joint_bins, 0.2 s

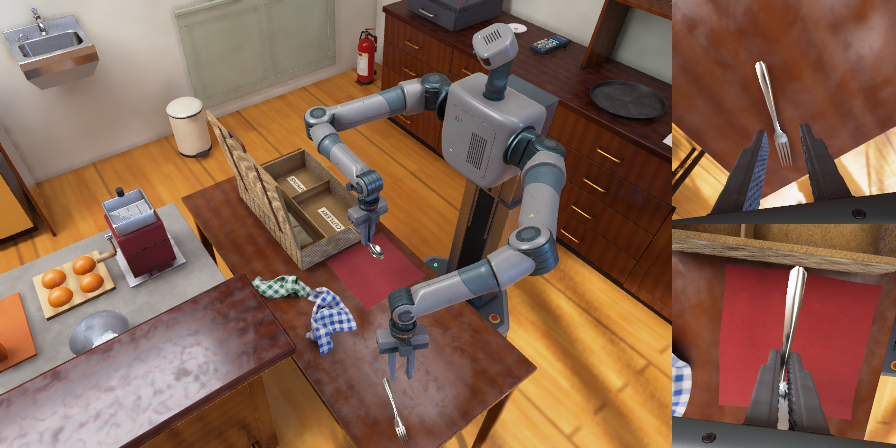R joints 84 22 -92 110 83 -88 1, 523 -32 145, 0 0 -100, -100 3 0, 9. L joints 100 38 -123 71 -85 68 -85, 746 417 135, 9 18 -98, -89 45 1, 35. Torso joints 790. Base. Camera 1254 864 1403, -39 -58 -71, -82 57 -1

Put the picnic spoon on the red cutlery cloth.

121 122 124 121 120 132 124 12 117 121 131 104 132 125 118 69 128 128 128 128
